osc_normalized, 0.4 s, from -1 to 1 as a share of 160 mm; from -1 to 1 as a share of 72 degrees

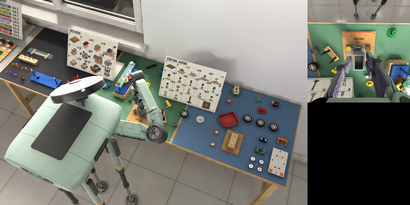R 498 -113 166, 0 1 -100, 0 100 1, 39. Base. Camera -420 -670 1669, 51 26 -82, 41 -91 -3

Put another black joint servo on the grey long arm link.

[0.026, 0.013, 0.203, 0.000, 0.000, -0.038, 0.35, 0.000, 0.000, 0.000]
